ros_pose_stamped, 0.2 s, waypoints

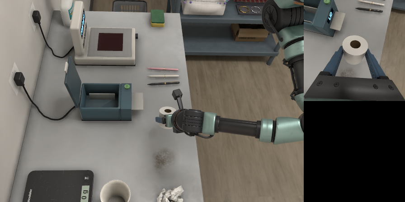R 325 -139 106, -25 -51 -83, -82 56 -10, 59. Camera 792 158 1008, -44 -35 -83, -68 73 5
pose: {position: {x: 0.3247, y: -0.1385, z: 0.1056}, orientation: {x: 0.435, y: -0.851, z: 0.177, w: 0.236}}
gripper: {position: 0.0590}

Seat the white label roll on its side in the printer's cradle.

pose: {position: {x: 0.3418, y: -0.1813, z: 0.1276}, orientation: {x: 0.440, y: -0.872, z: 0.152, w: 0.149}}
gripper: {position: 0.0490}
